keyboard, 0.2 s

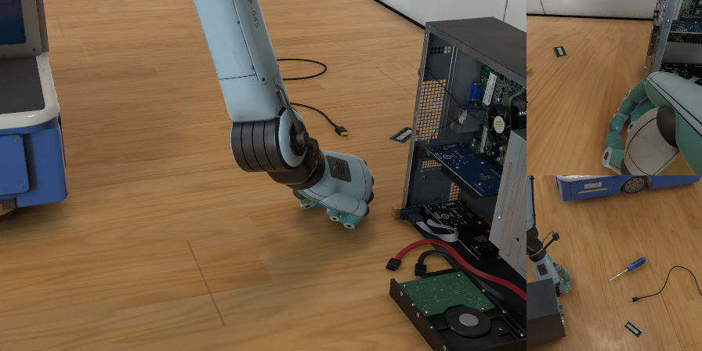R 110 570 972, -10 84 53, 98 0 18, 0, tips 21 45 128, 23 63 130, 8 53 81, -11 49 72, -26 48 65. Camera 573, 1 47 88, 100 -3 0

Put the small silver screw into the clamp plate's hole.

> w1 k5 l1
